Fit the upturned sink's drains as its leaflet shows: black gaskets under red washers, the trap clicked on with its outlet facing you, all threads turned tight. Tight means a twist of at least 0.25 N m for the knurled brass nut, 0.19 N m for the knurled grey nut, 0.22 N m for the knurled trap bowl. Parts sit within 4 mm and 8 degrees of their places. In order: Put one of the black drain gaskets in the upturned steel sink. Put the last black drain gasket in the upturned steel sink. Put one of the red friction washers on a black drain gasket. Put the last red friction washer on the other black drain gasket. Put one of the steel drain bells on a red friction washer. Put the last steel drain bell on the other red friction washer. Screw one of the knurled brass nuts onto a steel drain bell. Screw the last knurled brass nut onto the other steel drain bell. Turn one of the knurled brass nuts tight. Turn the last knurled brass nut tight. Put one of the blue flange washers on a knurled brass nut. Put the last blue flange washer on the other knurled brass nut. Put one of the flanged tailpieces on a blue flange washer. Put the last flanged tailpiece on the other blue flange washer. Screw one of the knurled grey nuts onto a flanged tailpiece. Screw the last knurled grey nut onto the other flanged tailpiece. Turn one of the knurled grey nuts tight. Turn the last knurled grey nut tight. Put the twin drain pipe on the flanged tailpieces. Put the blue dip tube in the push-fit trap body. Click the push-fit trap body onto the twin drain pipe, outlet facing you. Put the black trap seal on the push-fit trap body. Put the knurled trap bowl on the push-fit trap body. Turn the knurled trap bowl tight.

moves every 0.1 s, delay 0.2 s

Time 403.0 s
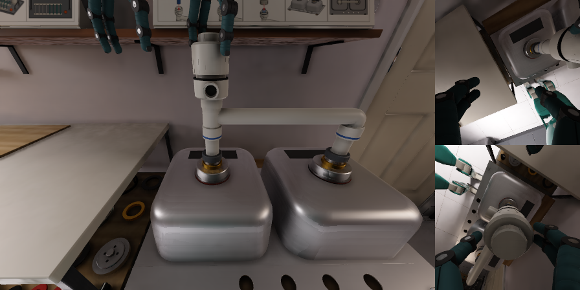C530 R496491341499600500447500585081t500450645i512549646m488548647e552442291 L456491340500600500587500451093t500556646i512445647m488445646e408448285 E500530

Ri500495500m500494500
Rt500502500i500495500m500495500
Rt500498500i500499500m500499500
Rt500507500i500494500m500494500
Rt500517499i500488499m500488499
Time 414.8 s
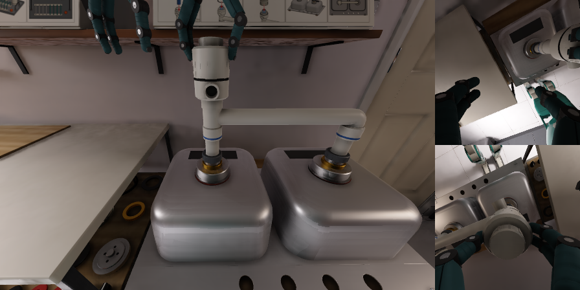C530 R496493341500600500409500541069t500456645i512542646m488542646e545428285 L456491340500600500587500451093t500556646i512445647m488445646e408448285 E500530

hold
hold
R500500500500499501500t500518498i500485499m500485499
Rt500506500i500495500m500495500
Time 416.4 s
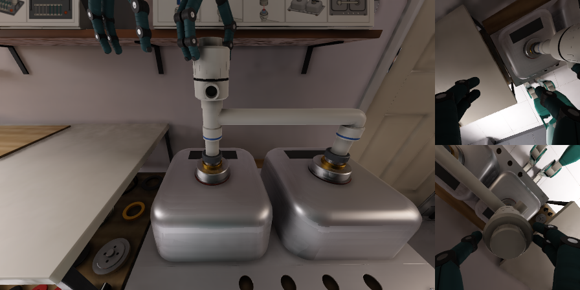C530 R496493342500600499439499421085t500448646i512550647m488550647e548433288 L456491340500600500587500451093t500556646i512445647m488445646e408448285 E500530

R499501500500451500500
R499501499500451500500
R500500500500451501500
R500500500500451501500
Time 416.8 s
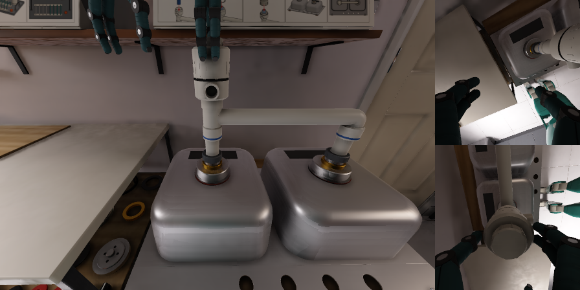C530 R496493342500600499517500401085t500448646i512550647m488550647e549436289 L456491340500600500587500451093t500556646i512445647m488445646e408448285 E500530

R499500500500451500500
R499500500500454500500e499500500
R500500500500471500500
hold
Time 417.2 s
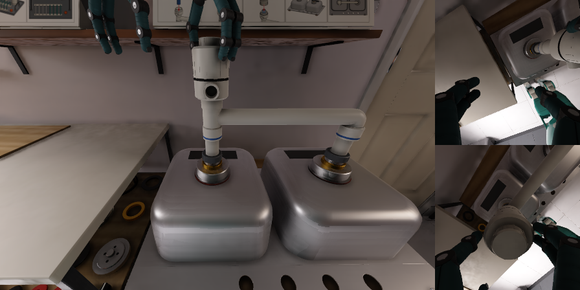C530 R496493342500600499578500437085t500448646i512550647m488550647e549437289 L456491340500600500587500451093t500556646i512445647m488445646e408448285 E500530

R500499499500498500500
hold
hold
Rt500507500i500496500m500496500
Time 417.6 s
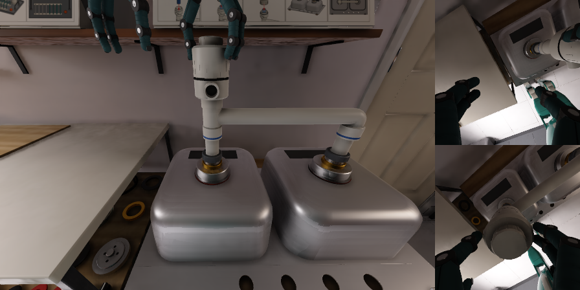C530 R496493342500600499584500445085t500448646i512550647m488550647e549437289 L456490340500600500587500451093t500556646i512445647m488445646e408448285 E500530

Rt500508500i500495500m500495500
Rt500506500
Rt500502500i500495500m500495500
Rt500495500i500495500m500495500
Rt500496500i500500499m500499500
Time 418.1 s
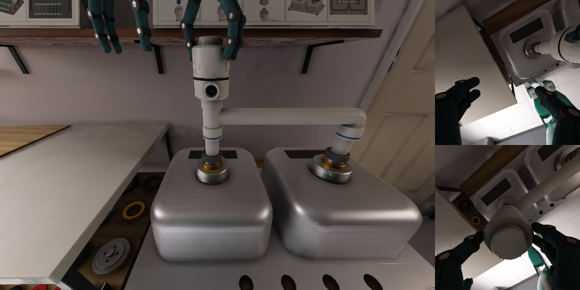C530 R496493342500600499584500445074t500454646i512546647m488546647e549437289 L456491340500600500587500451093t500556646i512445647m488445646e408448285 E500530

Rt500506500i500494500m500494500
Rt500517498i500489499m500489499
Rt500523497i500483499m500483498
hold
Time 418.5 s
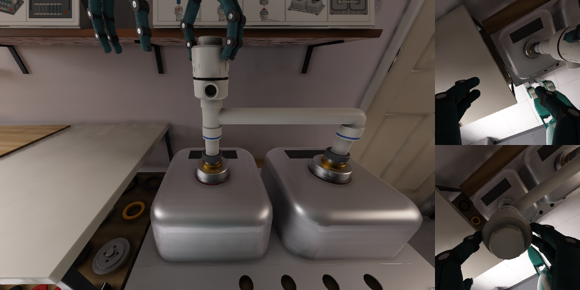C530 R496493342500600499584500445072t500454646i512544646m488543647e549437289 L456491340500600500587500451093t500556646i512445647m488445646e408448285 E500530

R500499501500504500500t500524496i500480497m500480497
R500499501500521500500
R500500500501540500500
R500500500501549500500
R501500500500550500500
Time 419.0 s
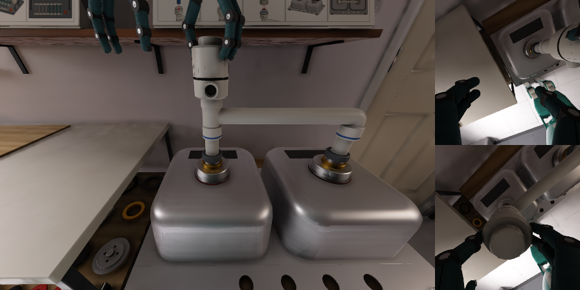C530 R496493342500600499570500428070t500455645i512542646m488542646e549436289 L456491340500600500587500451093t500556646i512445647m488445646e408448285 E500530

R501499500500550500500
R501499501500551499500
R501500500500551500500
R501500500500550500500
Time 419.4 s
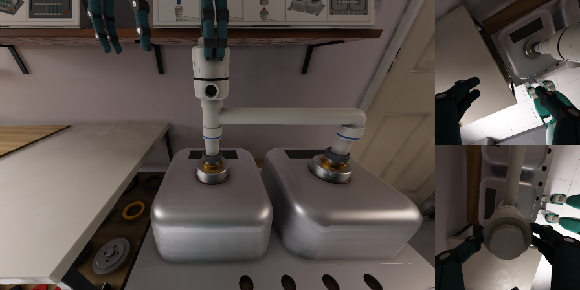C530 R496493342500600500502500400069t500455645i512542646m488542646e549434289 L456491340500600500587500451093t500556646i512445647m488445646e408448285 E500530

R501500500500550500500
R500500500500549499500
R501499499500543499500
R501499499500536500500
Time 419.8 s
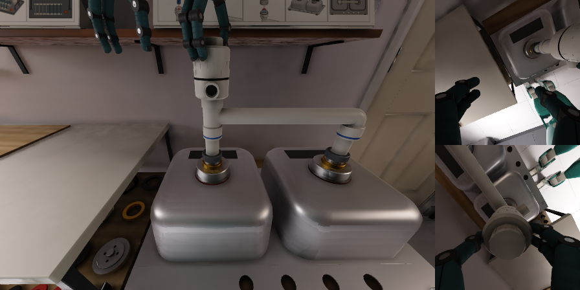C530 R496493342499600500440499420069t500455645i512542646m488542646e549433288 L456490340500600500587500451093t500556646i512445647m488445646e408448285 E500530

R501499500500528500500
R500499500500522500500
R500500500500515500500e496496497
R500500499500509500500
